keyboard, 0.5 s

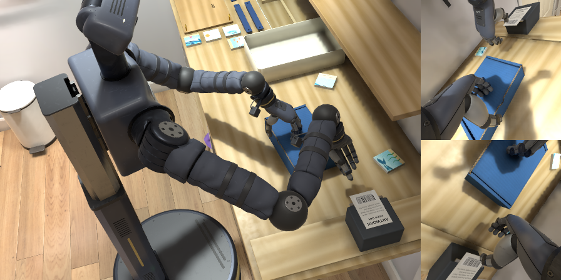R 261 1141 822, 40 69 -61, 4 65 76, 55, tips 15 12 124, 21 82 125, 4 81 125, -13 82 122, -27 83 109. L 86 1160 1012, -11 99 -4, -98 -10 19, 57, tips 15 -11 124, 21 -83 125, 4 -83 125, -13 -84 122, -27 -86 109. Base. Camera 2030, -10 75 66, 99 13 0

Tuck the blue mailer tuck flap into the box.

R> d15 f8 s17 k19 q5 j2 x1
